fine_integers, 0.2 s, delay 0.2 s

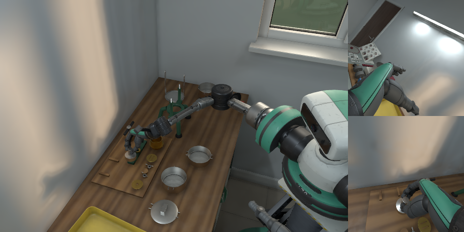R 545 -560 125, 46 2 -89, 9 -100 2, 13, tips 15 34 124, 24 60 125, 6 63 125, -10 42 56, -22 41 51. L 569 103 539, 29 -96 -4, -95 -28 -15, 96, tips 15 12 123, 21 -106 124, 4 -106 125, -13 -107 122, -28 -104 102. Base. Camera 833 303 1068, -39 -66 -64, -86 51 0
54520,-56004,12548,-30474,-1426,-7462,1292,1536,3371,12363,2388,6015,12468,645,6310,12485,-1013,4169,5617,-2175,4139,5072,56933,10255,53917,13955,-12122,15005,9600,1506,1196,12310,2112,-10563,12424,397,-10617,12530,-1256,-10691,12154,-2814,-10437,10222,0,0,0

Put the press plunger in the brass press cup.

43356,-60182,14558,-30905,1408,-7506,0,1639,4608,11974,2276,5440,12299,545,5610,12285,-1013,4369,5517,-2113,4070,5107,56893,10272,53922,13962,-12119,15009,9600,1504,1196,12310,2112,-10562,12425,397,-10616,12531,-1257,-10692,12153,-2814,-10436,10223,10,7,6
